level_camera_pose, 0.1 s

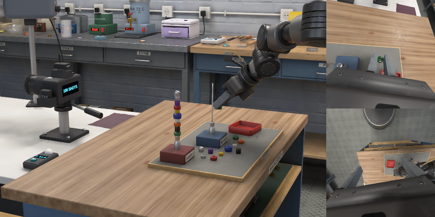R 463 130 1627, 0 100 0, -25 0 -97, 110. L 168 410 1611, -59 70 39, 55 0 83, 17. Camera 517, 0 25 97, 100 1 0
R616533657500600500475500403110 L542603653441570539555500583017

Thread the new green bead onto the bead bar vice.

L540591646441571539555500583009
